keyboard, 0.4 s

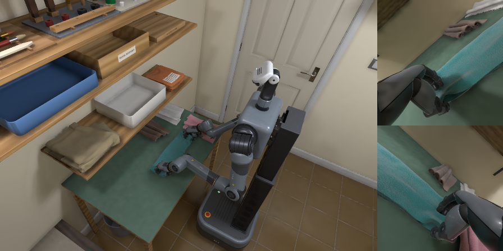R 95 1336 1196, -5 100 3, -90 -6 44, 41, tips 17 18 124, 26 76 125, 6 75 125, -15 75 121. L -70 1334 886, -4 100 3, 85 5 -53, 40, tips 17 -18 124, 26 -75 124, 6 -75 125, -15 -75 121. Base. Camera 1365, 5 71 70, 100 -7 0

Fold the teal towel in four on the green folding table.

R> d1 s1 x1 L> d1 s1
